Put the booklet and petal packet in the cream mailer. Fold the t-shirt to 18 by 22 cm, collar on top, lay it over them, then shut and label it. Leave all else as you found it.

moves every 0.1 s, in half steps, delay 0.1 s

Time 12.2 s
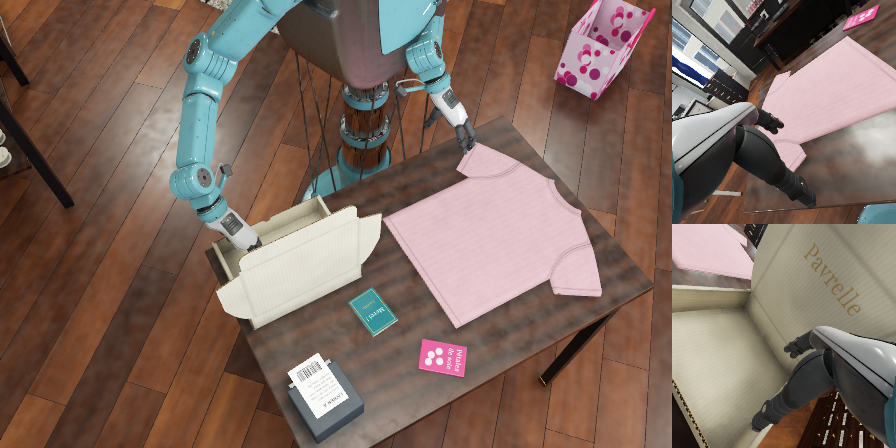C559 R444803416500600500575500434096t515488623i521606624m504606625e428738499 L562803497500600500425500566096t515512623i521394624m504394625e557758585

hold
L501498498500502500500
L502498493500504500500
L502494483500510500500
L503490474500516500500
L507484463500522500500
L508480454500526500500
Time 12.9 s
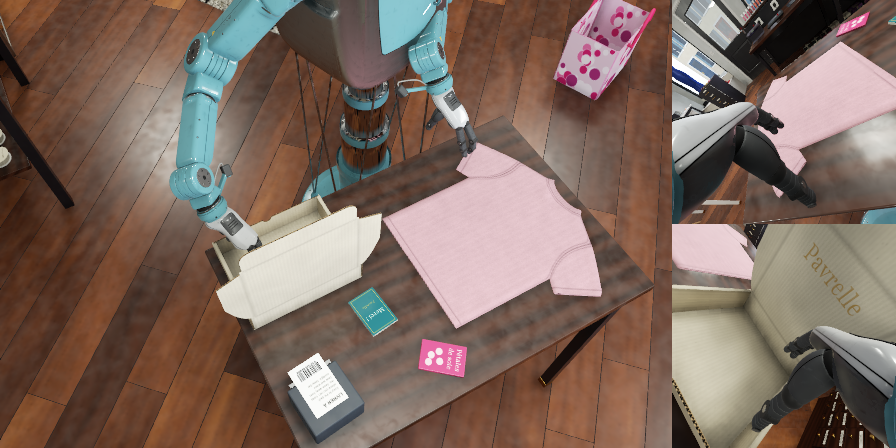C559 R444803416500600500575500434096t515488623i521606624m504606625e428738499 L563802493500600500430500571096t515512623i521394624m504394625e559758583

L509478450500530500500
L509478448500532500500
L511478447498532501500
L511478447498532501500
L509478448501532502500
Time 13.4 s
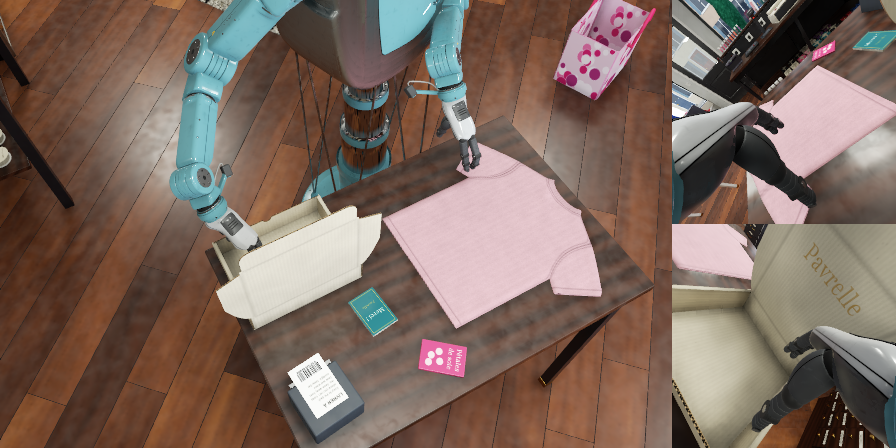C559 R444803416500600500575500434096t515488623i521606624m504606625e428738499 L565796480501600500451500587096t515512623i521394624m504394625e567756573

L508478446501532502500
L508478446500532500500
L511478447500532500500e547470452
L509478448498532501500e557462449
L511478447498532501500e557456449
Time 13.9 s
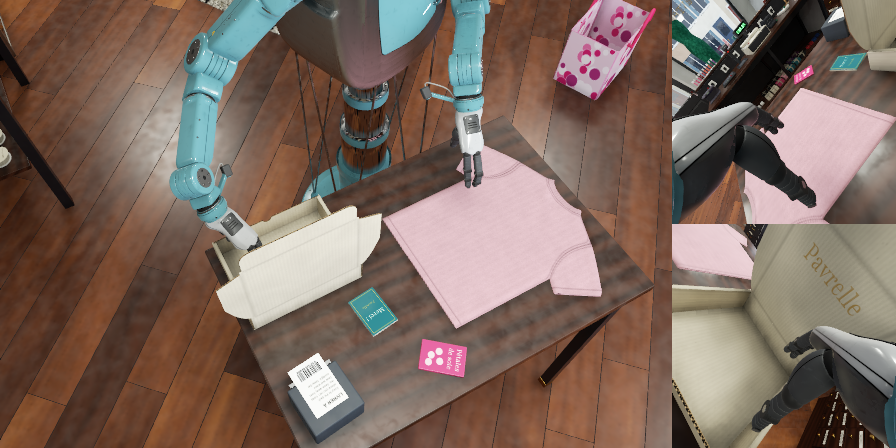C559 R444803416500600500575500434096t515488623i521606624m504606625e428738499 L567790466500600501479499598096t515512623i521394624m504394625e577750561

L509478448501532502500e550452447
L509478448501530502500e543448445
L508480454498526501500e536448451
L508482462498522501500e530450459
L507486471500518500500e520460468
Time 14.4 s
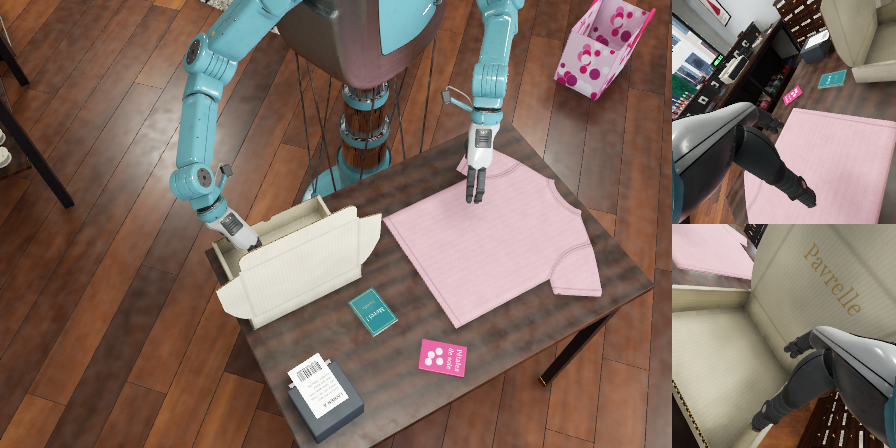C559 R444803416500600500575500434096t515488623i521606624m504606625e428738499 L570785453500600500507500600096t515512623i521394624m504394625e590737547

L503492481500512500500e513474478
L502496491e508486490
L501498498
hold
hold
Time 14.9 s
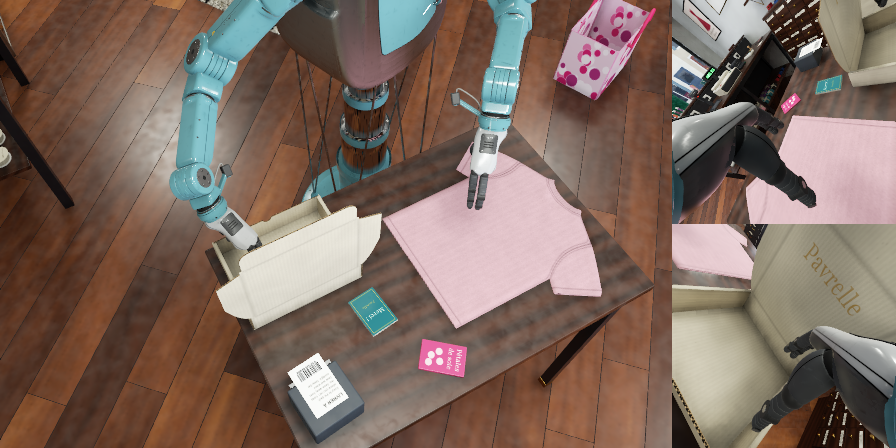C559 R444803416500600500575500434096t515488623i521606624m504606625e428738499 L571783448501600500516500599096t515512623i521394624m504394625e593730542

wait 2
L502500501 B500500499
L503500503 B500500498
L505500503 B500500497
L505502505500498500500 B500500496
L507500504 B501499495
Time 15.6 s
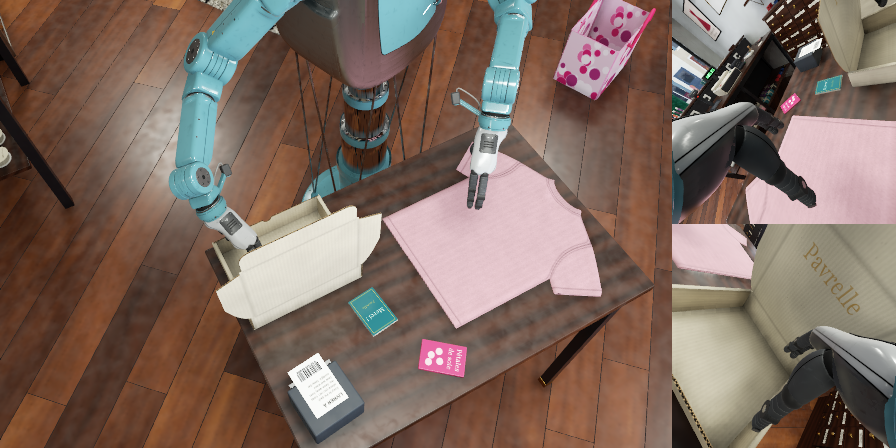C559 R444803417500600500575500434096t515488623i521606624m504606625e428738499 L571783448500600500516500599096t515512623i521394624m504394625e593731542

L508500506500498500500 B501499494
L510500506500498500500 B501499493
L511502509500496500500 B501500493
L513500511500496500500 B501500492
L513500511500496500500 B500499491
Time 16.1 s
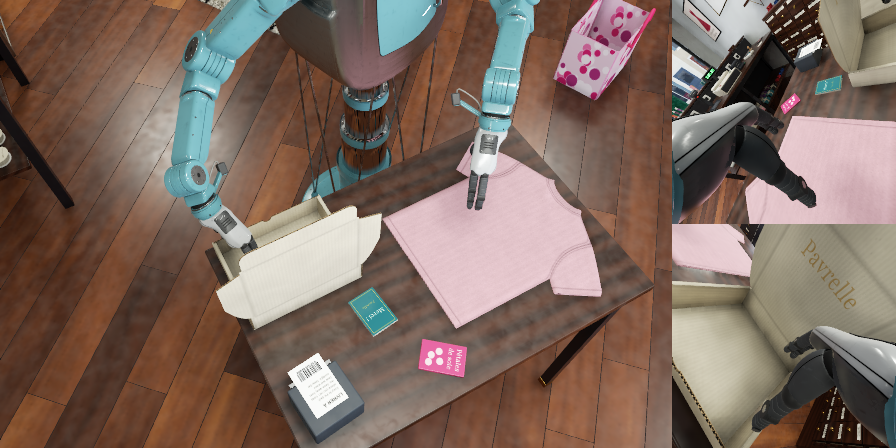C559 R441803418500600500573500432096t515488623i521606624m504606625e427738500 L571783448500600500516500599096t515512623i521394624m504394625e595731541

L513500511500496500500 B500499489
L513500511500496500500 B501499488
L518500514500494500500 B502499488
L521500515501494502500 B501499488
L521500515501494502500 B501499487
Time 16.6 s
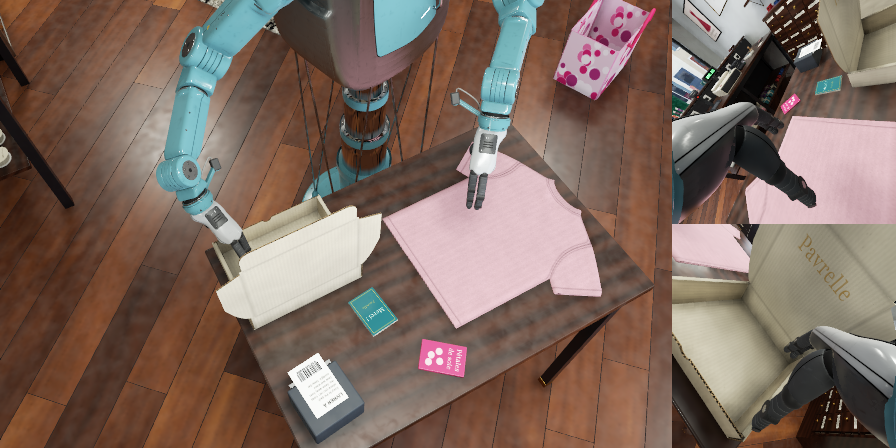C559 R435803420500600500570500429096t515488623i521606624m504606625e425738503 L571783448500600500516500599096t515512623i521394624m504394625e597733541

L519500516500494500500 B501499485
L521500517499494498500 B502499484
L523500516500494500500 B502499484
L526500518500492500500 B501499483
L524500520500492500500 B501498483
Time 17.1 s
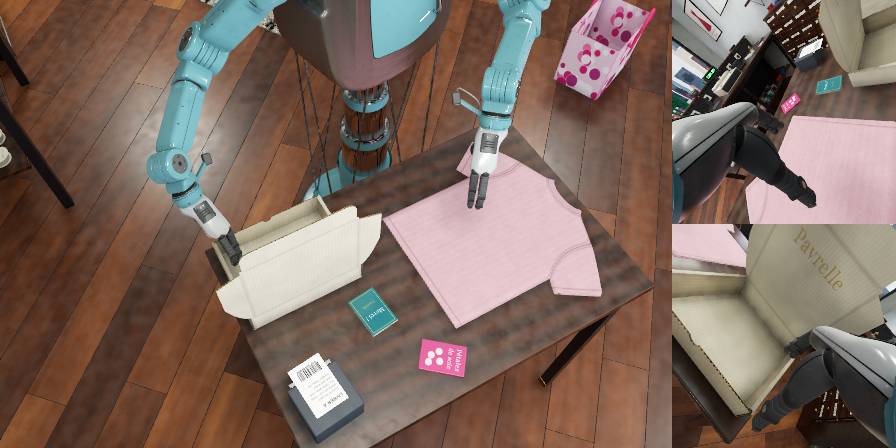C559 R429803424500600500566500425096t515488623i521606624m504606625e423738507 L571783448500600500516500599096t515512623i521394624m504394625e601734540

L522500521500492500500 B502498482
L526502520502492499500 B502499481
L528502519502492499500 B502499480
L529500523500492500500 B502498480
L527500524500492500500 B502498480
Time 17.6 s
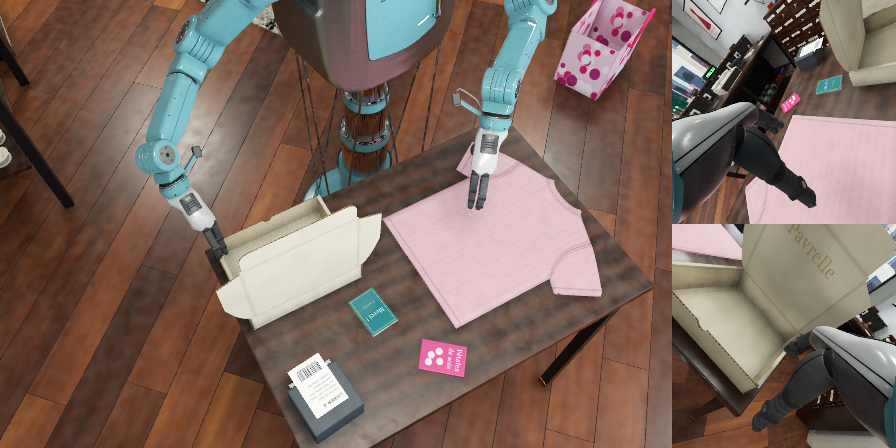C559 R420803429500600500561500421096t515488623i521606624m504606625e420738513 L571783448500600500516500599096t515512623i521394624m504394625e604735539

L529500523500492500500 B501498479
L531500523500492500500 B502498478
L532500525500490500500e524498527 B502498478
L532500525500490500500 B502499477
L532500526500490500500 B502499477
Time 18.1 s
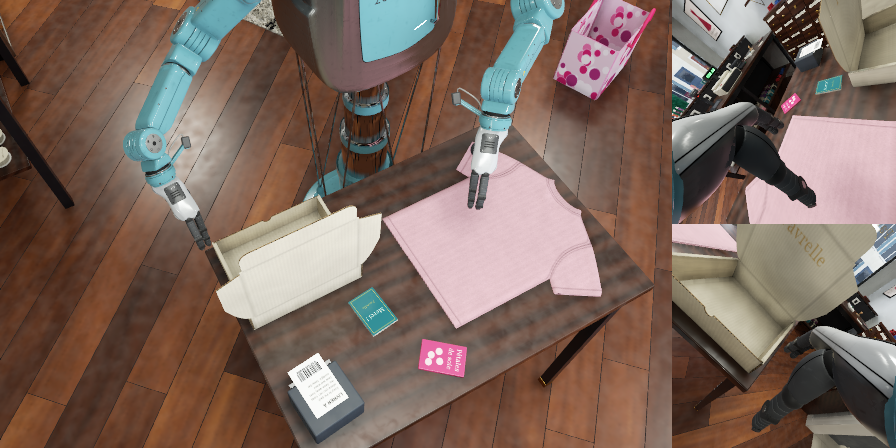C559 R411803436500600500554500416096t515488623i521606624m504606625e418738519 L571783448500600500516500599096t515512623i521394624m504394625e609736537

L533500528500490500500 B502498477
L534500526500490500500 B502498476
L533500524502490499500 B502498476
L534500526502490499500 B502498476
L535502528500490500500 B502498476
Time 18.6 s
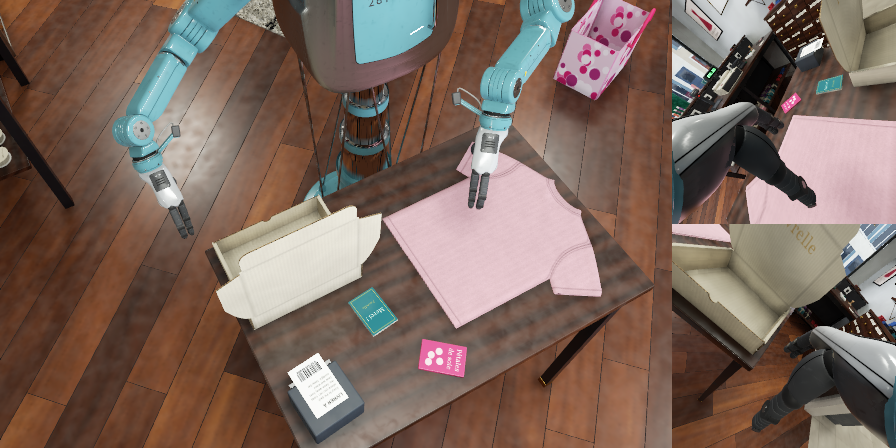C559 R401803444500600500546500411096t515488623i521606624m504606625e416738526 L571783448500600500515500599096t515512623i521394624m504394625e613737534

L533502528500490500500 B502498475
L535500528500490500500 B503498475
L535500528500490500500 B503498475
L536500527500490500500 B502498475
L535500528500490500500 B502498475
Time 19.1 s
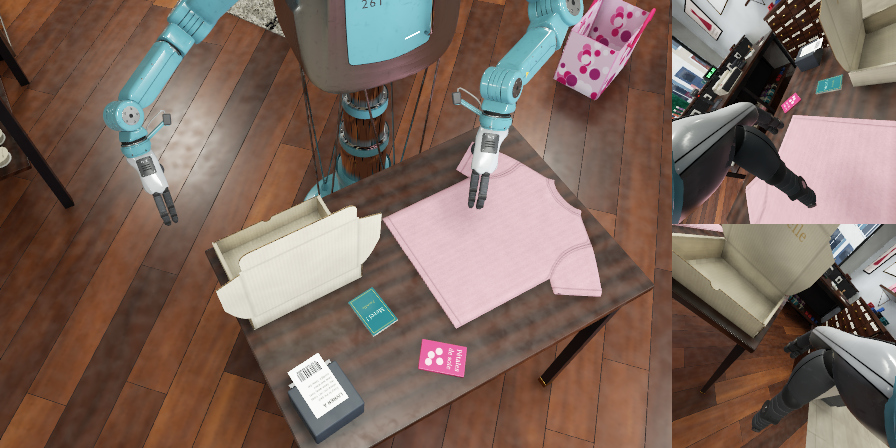C559 R392803453500600500538500407096t515488623i521606624m504606625e414738534 L571783448500600500516500599096t515512623i521394624m504394625e618736532

L535500530500490500500 B502498475
L535500528502488499500 B502498475
L534500526502488499500 B502498475
L535502528500490500500 B502498475
L535500528500490500500 B502498475
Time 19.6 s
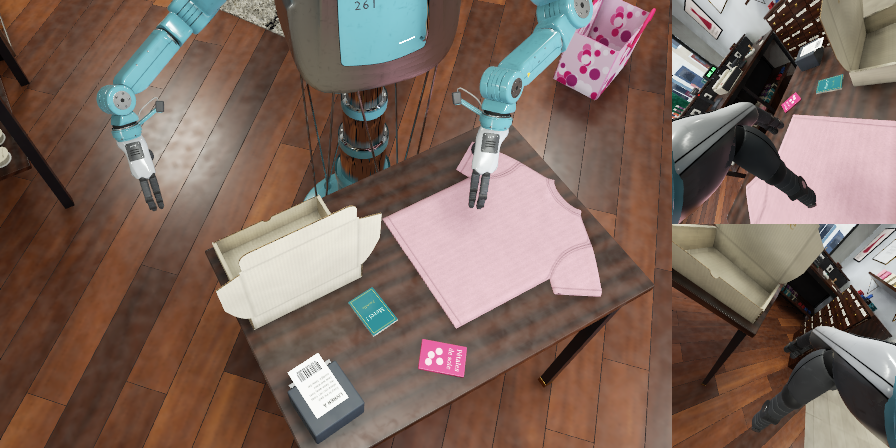C559 R384803464500600500529500404096t515488623i521606624m504606625e413738542 L571783449500600500515500599096t515512623i521394624m504394625e622735529

L535500528500490500500 B503498475
L535500528500490500500 B503498475
L534502526500490500500e524482529 B502498476
L532500526500490500500 B502498476
L532500526500490500500 B502498477
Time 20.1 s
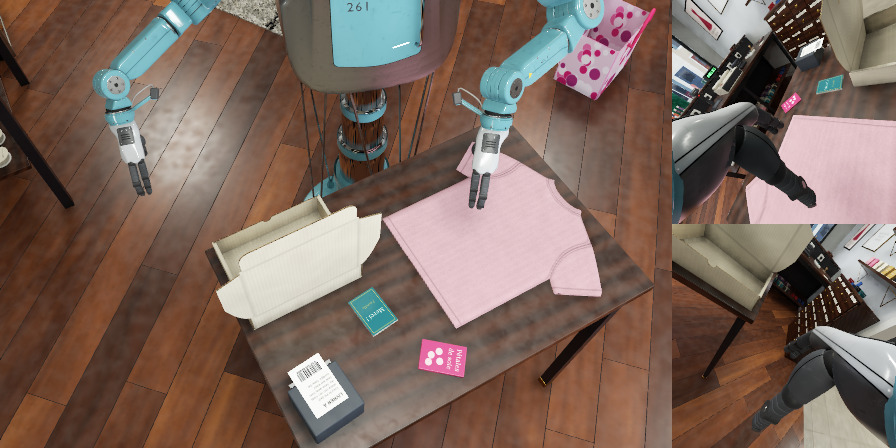C559 R377803474500600500520500402096t515488623i521606624m504606625e413738550 L572783448500600500515500599096t515512623i521394624m504394625e626732526

L532500526502490499500 B502498477
L532502525502490499500 B502499477
L532500525500490500500 B502499477
L532500525500492500500 B502498478
L530500525500492500500 B502498479
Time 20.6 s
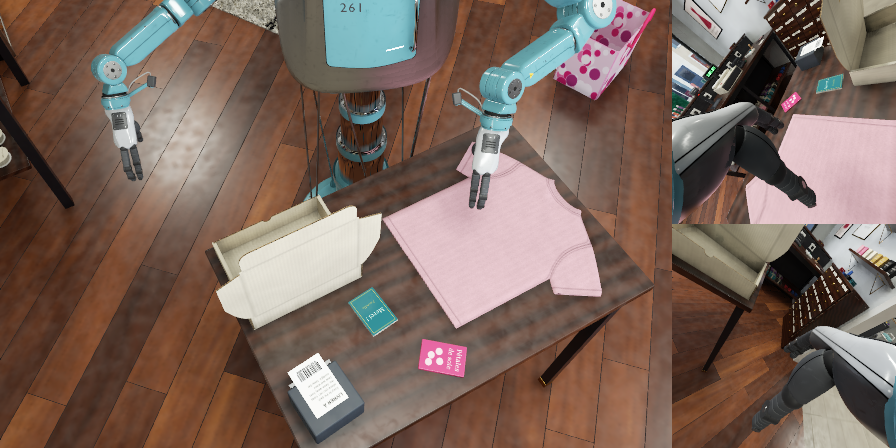C559 R371803485500600500511500401096t515488623i521606624m504606625e414738557 L572783448500600500515500599096t515512623i521394624m504394625e630728522

L527500524500490500500 B502498479
L529500521500490500500 B502498480
L529500521500492500500 B502499480
L527500522500494500500 B501499481
L527500522500492500500 B501498481
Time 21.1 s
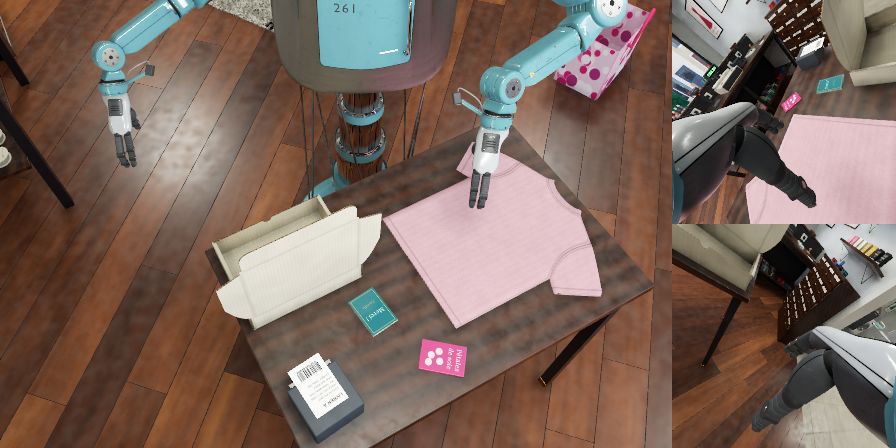C559 R366803495500600500503500400096t515488623i521606624m504606625e415738563 L572783449500600500515500599096t515512623i521394624m504394625e633723518

L524500520500492500500 B502498482
L522500519502492499500 B502499483
L523502516502494499500 B501499484
L524502518500494500500 B501499484
L522500519500494500500 B501499485
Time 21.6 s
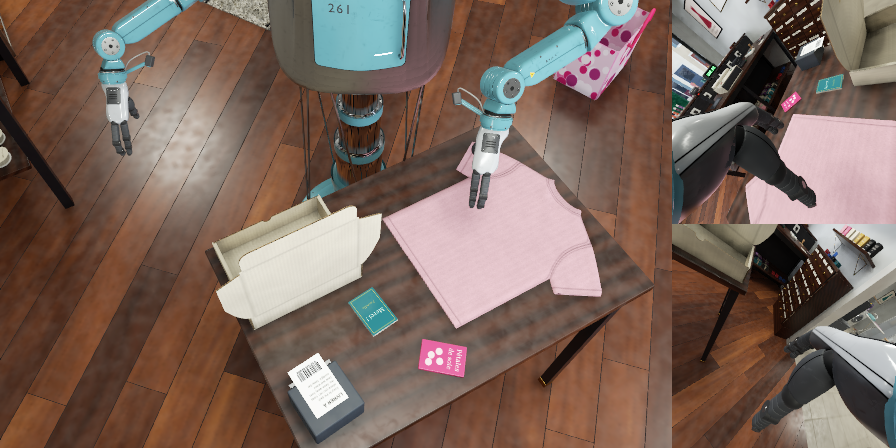C559 R363803504500600500496500400096t515488623i521606624m504606625e417738569 L572783449500600500515500599096t515512623i521394624m504394625e635717513

L519498516500494500500 B502499486
L518500514500494500500 B502499487
L518500512500494500500 B501499487
L518500512500496500500 B501499488
L514500515500496500500 B501499489
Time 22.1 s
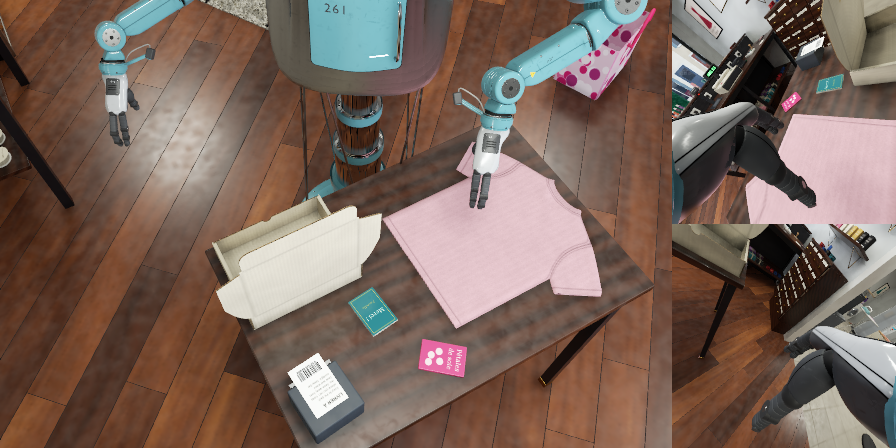C559 R361803511500600500491500400096t515488623i521606624m504606625e418738573 L572783448500600500515500599096t515512623i521394624m504394625e636712509

L513500511500496500500 B501499490
L513500509500496500500 B501499491
L511500509500496500500 B501499492
L510500508 B500500493
L508502508500498500500 B500500494
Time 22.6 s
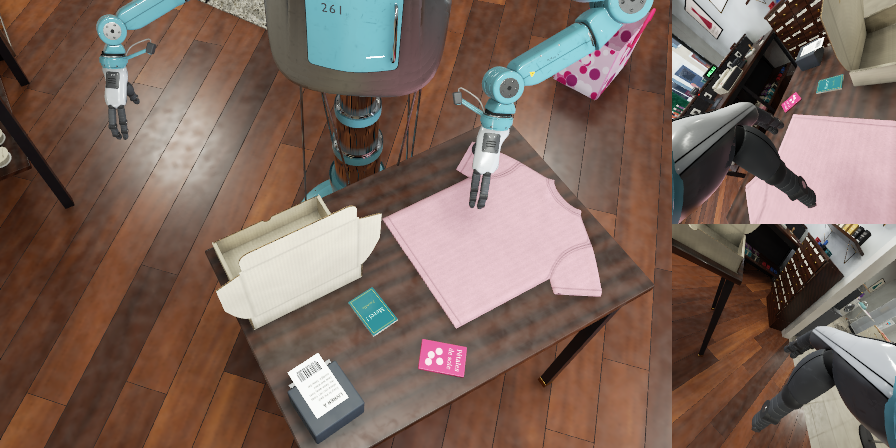C559 R360803517500600500487500401096t515488623i521606624m504606625e419738576 L572783449500600500515500599096t515512623i521394624m504394625e636708505

L508500506500498500500 B500500494
L507500504 B501499495
L505500503500498500500 B501499497
B500500498
L502500501
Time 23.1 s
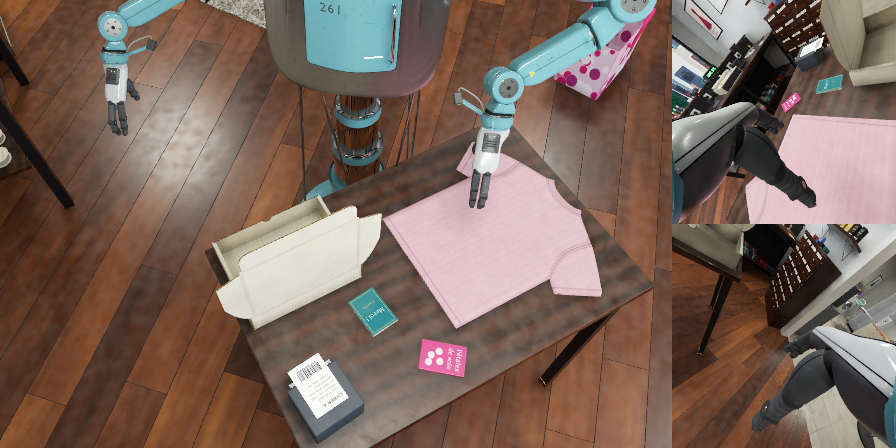C559 R360803519500600500485500401096t515488623i521606624m504606625e420738577 L572783449500600500515500599096t515512623i521394624m504394625e636706503

hold
hold
hold
hold
L500502500
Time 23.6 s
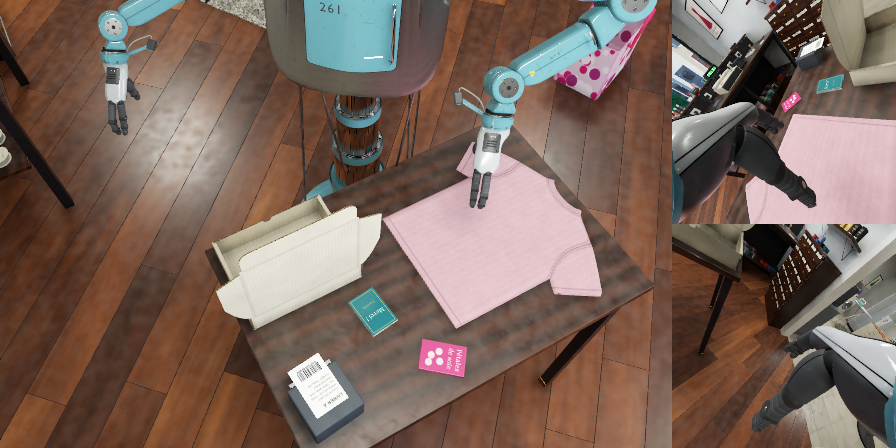C559 R360803520500600500485500401096t515488623i521606624m504606625e420738578 L572783449500600500515500599096t515512623i521394624m504394625e637705503

R500498500e501504504 L500508500e501510502
Re500510506 L500514500e499518504
Re500514508 L500520500e501522504
Re500516508 L500524500e501526502
Re498518509 L500528500e501530502
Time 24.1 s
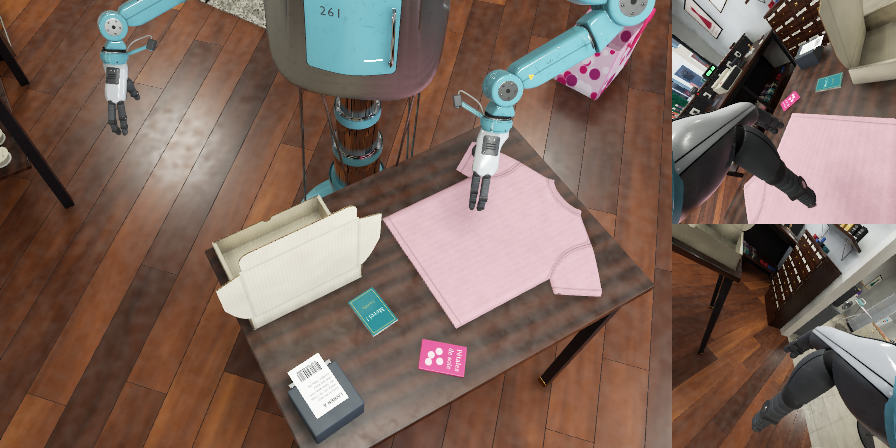C559 R360803520500600500485500401096t515488623i521606624m504606625e420740579 L572786449500600500515500599096t515512623i521394624m504394625e637708503

R500498500e499520511 L500532500e501534502
Re499522511 L500536500e501538502
Re499524511 L500538500e501540502
Re497526511 L500540500e501542502
Re497526511 L500542500e500544500
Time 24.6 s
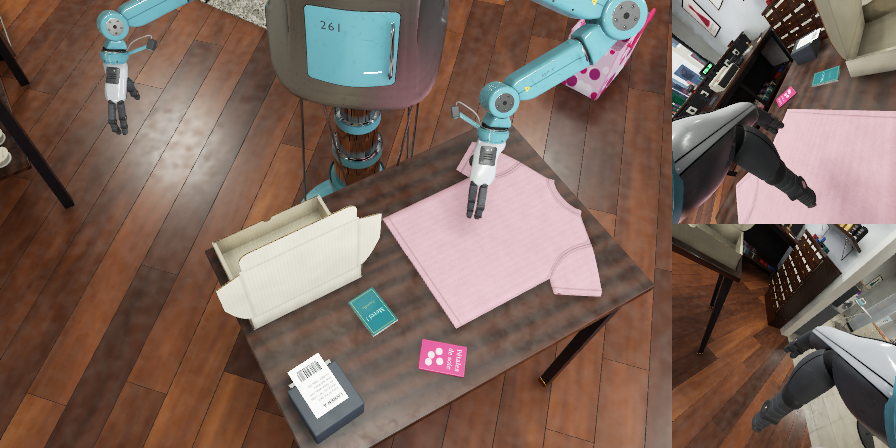C559 R360803520500600500485500401096t515488623i521606624m504606625e420745581 L572795449500600500515500599096t515512623i521394624m504394625e637718504

Re496528509 L500546500e500544500
Re496526507 L500544500e500544500
Re496526507 L500544500e500544500
Re496526507 L500544500e500542500
Re497526505 L500542500e499542498
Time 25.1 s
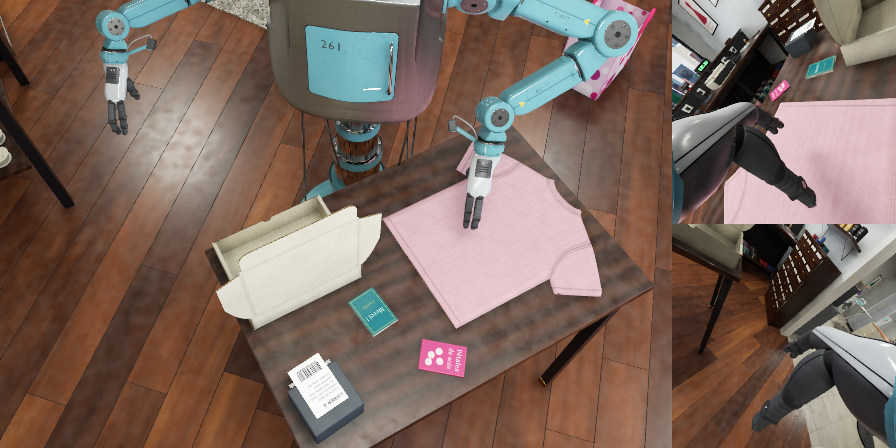C559 R360803520500600500485500401096t515488623i521606624m504606625e419752584 L572806449500600500515500599096t515512623i521394624m504394625e637730504

Re497524505 L500538500e501538498
R500502500e497522505 L500534500e501536498
Re497520503 L500532500e500532500
Re497516503 L500528500e501528502
Re498512501 L500522500e499524502
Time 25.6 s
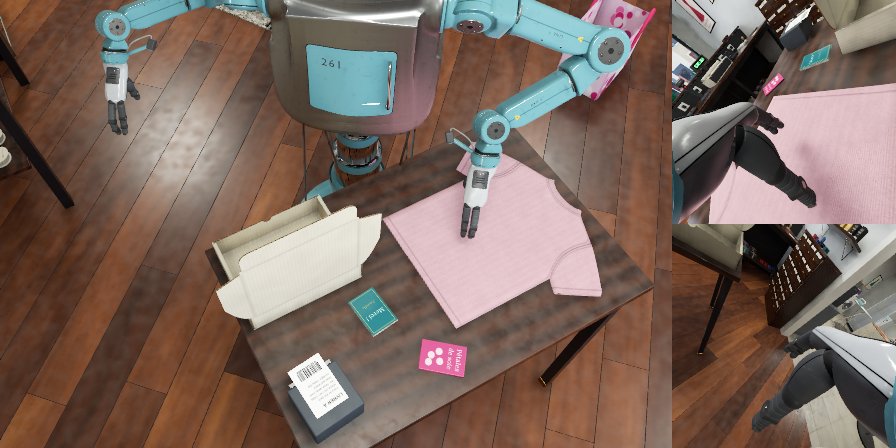C559 R360803520500600500485500401096t515488623i521606624m504606625e418759585 L572816449500600500515500599096t515512623i521394624m504394625e637740504

R500502500e498510501 L500518500e499520504
Re498508501 L500512500e499516504
Le500512506
hold
hold
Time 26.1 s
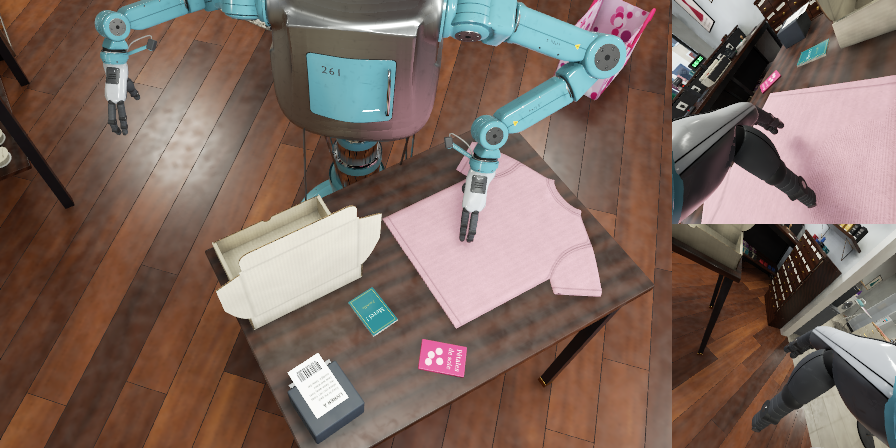C559 R360803520500600500485500401096t515488623i521606624m504606625e417761585 L572820449500600500515500599096t515512623i521394624m504394625e637744504

hold
L498500494500502500500
L496498486500504500500
L493496473500508500500
L489494461500512500500
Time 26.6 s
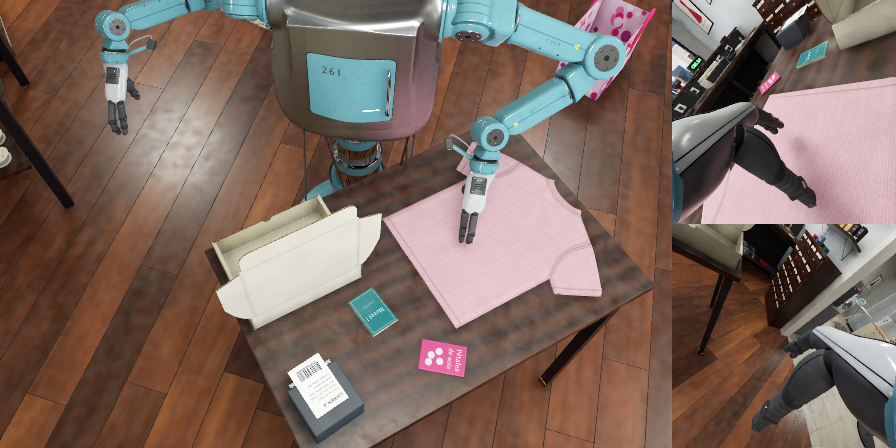C559 R360803520500600500485500401096t515488623i521606624m504606625e417761585 L571820447500600500517500599096t515512623i521394624m504394625e636745504

L483492446500516500500t500495501i500503501m500502500
L479492437500520500500t500498501i500502501
L471492431500524500500t500491502i500506502m500505500
L466492428500526500500t500501500i500501500m500502500
L462492429500526500500t500501500
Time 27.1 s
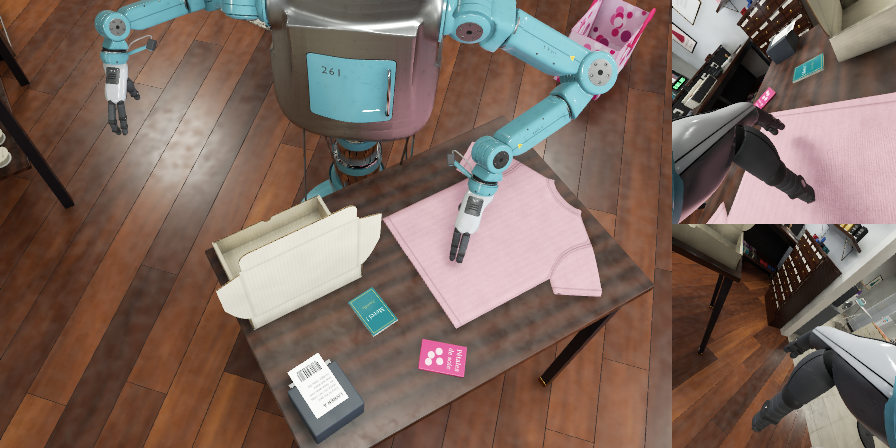C559 R360803520500600500485500401096t515488623i521606624m504606625e417761585 L566818432500600500534500594094t515507625i521399626m504397625e633751497

L459492432498526501500t500502500i500499500m500501500
L456494437498526501500
L451496443498526501500
L448500448500524500500t500496501m500501500
L445502449500522500500t500492502i500502501m500503501
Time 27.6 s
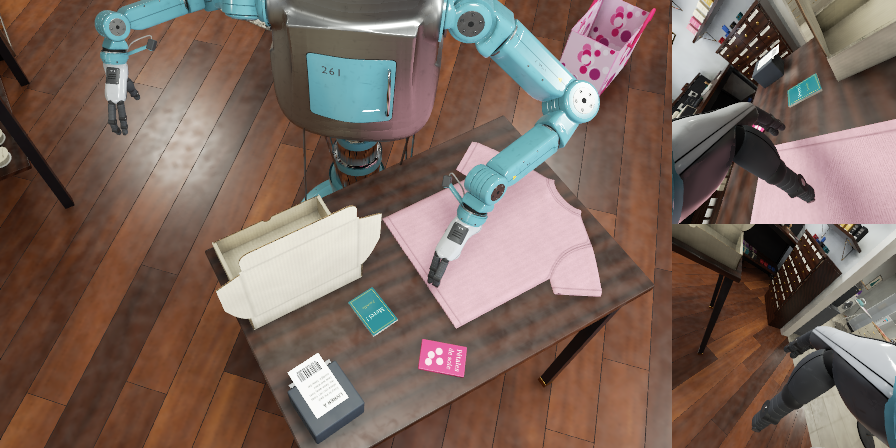C559 R360803520500600500485500401096t515488623i521606624m504606625e417761585 L554817415500600500555500583094t515508624i521399626m504398625e623761484

L441504450500522500500t500499500i500499500m500501500
L439504450498524501500t500496501i500503501m500502500
L435506451498524501500t500503499i500498500m500500499
L434508454500522500500t499500500m500501500
L435510458500520500500t500492501i500504501m500503500
